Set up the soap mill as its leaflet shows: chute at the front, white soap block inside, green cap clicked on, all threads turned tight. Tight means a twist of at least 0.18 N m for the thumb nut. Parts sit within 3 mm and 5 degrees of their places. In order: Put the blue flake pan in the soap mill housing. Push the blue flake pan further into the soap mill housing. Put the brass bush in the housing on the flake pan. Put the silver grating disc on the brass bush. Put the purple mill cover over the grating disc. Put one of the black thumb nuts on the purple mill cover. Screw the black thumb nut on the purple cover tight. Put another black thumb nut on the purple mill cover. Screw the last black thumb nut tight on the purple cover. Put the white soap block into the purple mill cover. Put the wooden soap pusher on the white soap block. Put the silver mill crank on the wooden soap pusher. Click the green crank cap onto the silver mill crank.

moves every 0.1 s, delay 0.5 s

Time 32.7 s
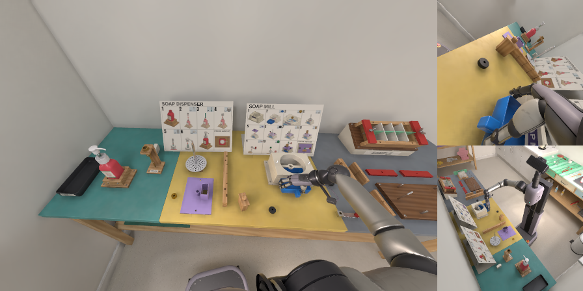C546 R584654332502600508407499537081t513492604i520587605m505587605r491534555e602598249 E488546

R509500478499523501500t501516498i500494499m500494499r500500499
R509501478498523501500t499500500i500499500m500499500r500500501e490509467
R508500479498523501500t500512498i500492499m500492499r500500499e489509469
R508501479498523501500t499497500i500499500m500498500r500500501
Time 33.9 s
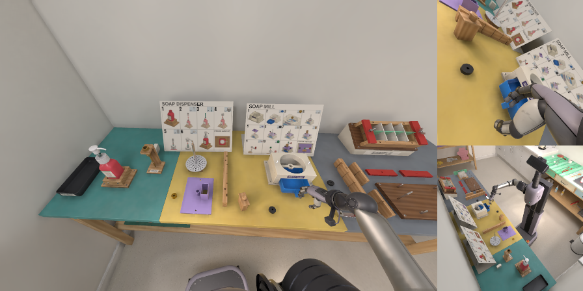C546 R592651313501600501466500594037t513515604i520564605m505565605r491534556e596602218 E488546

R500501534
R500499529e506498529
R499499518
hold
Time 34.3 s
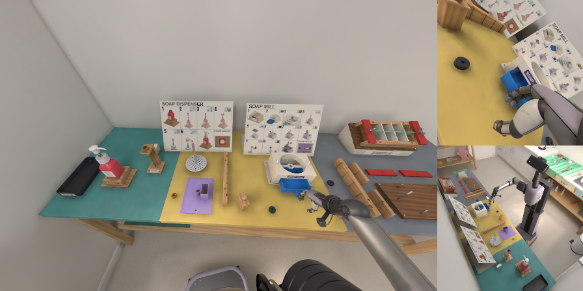C546 R593658317500600500477500597037t513514605i520564605m505564605r491534556e599600224 E488546

R499499504m500505500
Rm500507501
Rm500509501
R499497502m500510501
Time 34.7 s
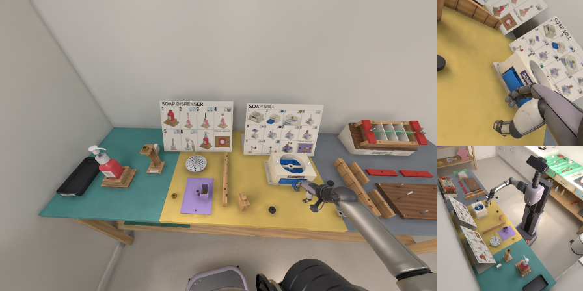C546 R593659327500600499477501597036t513514605i520564605m505562605r491534556e602599233 E488546

R499486501m500512501
R497472500t500498500i500502500m500514501
R488460499500494500500m500513501
R477455499500488500500i500502500m500502500e502495500
R461460499500482500500m500496500
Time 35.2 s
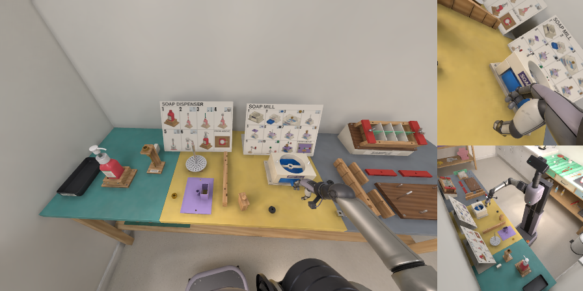C546 R593659329500600500477500597035t513514605i520564605m505559604r491534556e602600235 E488546

R447468500500479500500m500494500
R438478500499478500500
R434485500499477500500
R432490500500477500500e505486530
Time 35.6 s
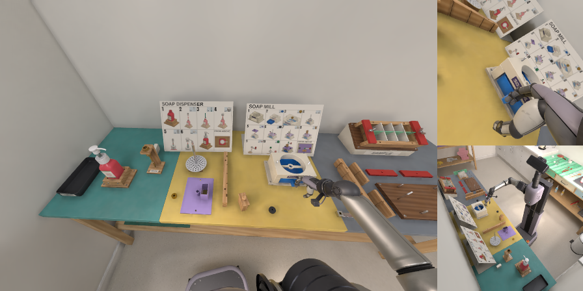C546 R591649328500600500474500596044t512513605i520566605m505573605r491534556e602597232 E488546

R432492500500477500500
R432495500500477500500
R431496500500477501500
R431498499500477501500
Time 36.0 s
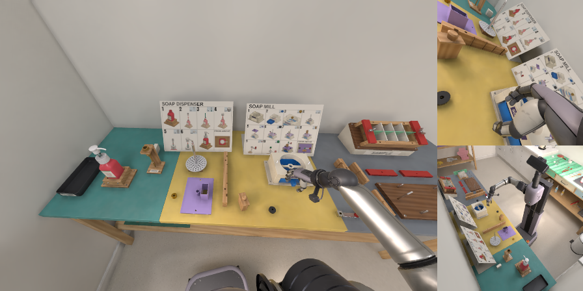C546 R573638328500600500451500587042t513512605i520566605m505567605r491534556e604593239 E488546

R432499499500477501500
R432500500500477500500
R432501500500478500500
R431503500500478501500
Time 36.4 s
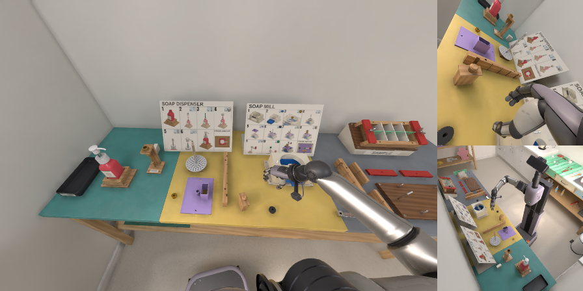C546 R550635328501600500428501569042t513512605i520566605m505567605r491534556e605584253 E488546

R431503499500477501500
R430504499500477501500
R430504499501477501500e449499547
R430506499501477501500e449510542
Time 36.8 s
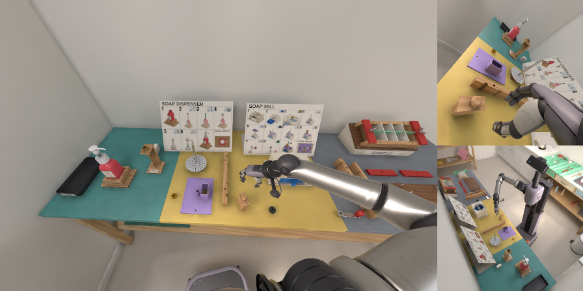C546 R526635328501600500412501547042t513512605i520566605m505567605r491534556e598566276 E488546

R431507498500477502500
R431509498500477502500
R431512498500477501500
R432515497500477501500
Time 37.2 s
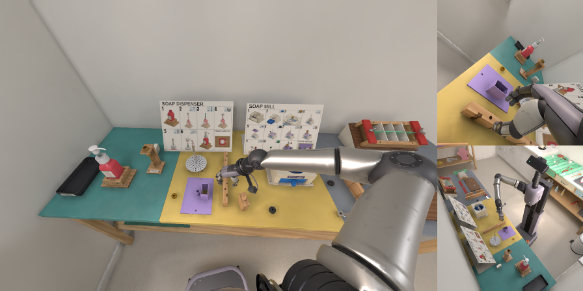C546 R502637328502600500402502521042t513512605i520566605m505567605r491534556e580558295 E488546

R433518496500477501500
R436520496500478501500
R441523496501479501500
R456525496501484501500
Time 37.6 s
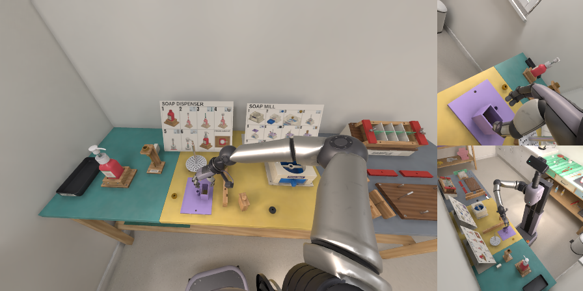C546 R479640327501600500400501492042t513512605i520566605m505567605r491534556e560565308 E488546

R472525496501489501500
R488518497
hold
R499502499
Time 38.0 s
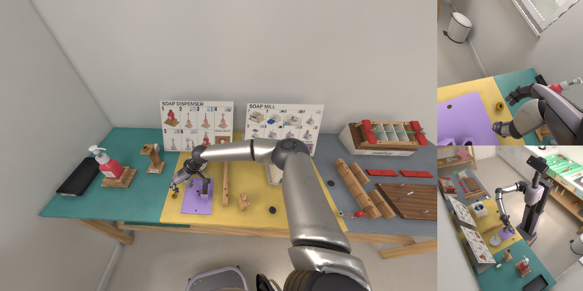C546 R456646327501600499406501465042t513512605i520566605m505567605r491534556e537576312 E488546

R500500500500500500500e502505499
Re500504500
hold
hold
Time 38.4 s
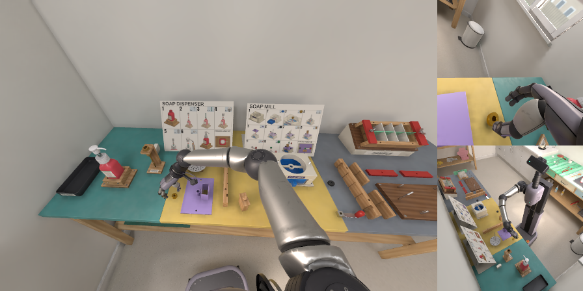C546 R447654326500600500412500453042t513512605i520566605m505567605r491534556e528583311 E488546

R499509502
R499520505
R500527505
R500525503
